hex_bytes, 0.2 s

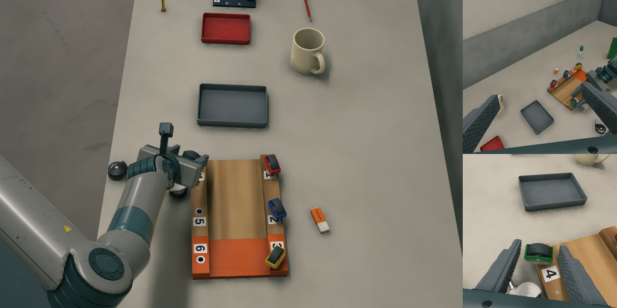R -52 1310 933, 26 68 68, 93 1 -36, 58. L -193 854 1223, 70 54 -46, -54 -1 -84, 128. Camera 1392, 3 81 58, 100 -3 0

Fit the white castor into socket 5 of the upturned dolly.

86581377C7DE7B399D8C0800800800800800800000
